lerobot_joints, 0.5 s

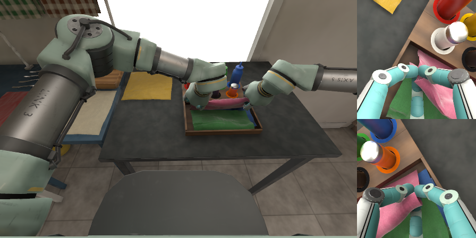R joints 104 54 -113 116 -142 79 20, 559 -297 80, 52 -7 -85, -76 -49 -42, 2, tips 0 -12 144, 5 1 144, -9 4 144. L joints 103 -2 -110 92 -137 92 44, 555 -66 83, 51 9 -85, 78 -47 42, 1, tips 0 11 144, 6 -1 144, -8 -3 144. Torso joints 281. Base. Head 0 50. Camera 103 -2 511, 64 0 -77, 0 -100 0
{"right_j1.pos": 103.9, "right_j2.pos": 54.3, "right_j3.pos": -113.2, "right_j4.pos": 116.3, "right_j5.pos": -142.4, "right_j6.pos": 78.6, "right_j7.pos": 20.2, "right_grip.pos": 2, "right_thumb_x.pos": 0.0, "right_thumb_y.pos": -12.4, "right_thumb_z.pos": 144.4, "right_index_x.pos": 4.5, "right_index_y.pos": 1.0, "right_index_z.pos": 144.2, "right_middle_x.pos": -9.3, "right_middle_y.pos": 4.4, "right_middle_z.pos": 144.4, "left_j1.pos": 102.9, "left_j2.pos": -1.5, "left_j3.pos": -109.8, "left_j4.pos": 92.5, "left_j5.pos": -136.7, "left_j6.pos": 92.3, "left_j7.pos": 44.4, "left_grip.pos": 1, "left_thumb_x.pos": 0.0, "left_thumb_y.pos": 10.8, "left_thumb_z.pos": 143.8, "left_index_x.pos": 6.3, "left_index_y.pos": -1.4, "left_index_z.pos": 143.8, "left_middle_x.pos": -8.3, "left_middle_y.pos": -3.1, "left_middle_z.pos": 144.2, "t1.pos": 280.5, "forward.pos": 0.0, "left.pos": 0.0, "turn_left.pos": 0.0, "pan.pos": -0.1, "tilt.pos": 50.0}

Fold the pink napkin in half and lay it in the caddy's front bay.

{"right_j1.pos": 101.3, "right_j2.pos": 58.4, "right_j3.pos": -114.5, "right_j4.pos": 125.9, "right_j5.pos": -153.3, "right_j6.pos": 80.7, "right_j7.pos": 27.6, "right_grip.pos": 0, "right_thumb_x.pos": 0.0, "right_thumb_y.pos": -9.3, "right_thumb_z.pos": 142.8, "right_index_x.pos": -2.4, "right_index_y.pos": -1.4, "right_index_z.pos": 140.1, "right_middle_x.pos": -2.7, "right_middle_y.pos": 1.4, "right_middle_z.pos": 140.9, "left_j1.pos": 102.7, "left_j2.pos": -3.0, "left_j3.pos": -112.5, "left_j4.pos": 101.8, "left_j5.pos": -143.8, "left_j6.pos": 95.7, "left_j7.pos": 55.1, "left_grip.pos": 0, "left_thumb_x.pos": 0.0, "left_thumb_y.pos": 8.1, "left_thumb_z.pos": 142.4, "left_index_x.pos": -0.6, "left_index_y.pos": 0.0, "left_index_z.pos": 140.3, "left_middle_x.pos": -1.0, "left_middle_y.pos": -0.5, "left_middle_z.pos": 140.5, "t1.pos": 280.5, "forward.pos": -0.1, "left.pos": -0.1, "turn_left.pos": 0.0, "pan.pos": -0.1, "tilt.pos": 50.0}
